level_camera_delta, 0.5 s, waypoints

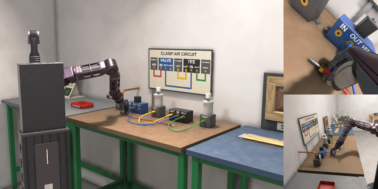R -137 537 2402, -2 100 2, 68 0 73, 8, tips 14 33 102, 17 54 105, 3 52 104, -10 51 103, -22 51 92. Base. Camera 549, 0 16 99, 100 0 0

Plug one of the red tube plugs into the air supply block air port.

R496499503500501500492t500511496i500491497m500496499r500497500l499500500 B500500500
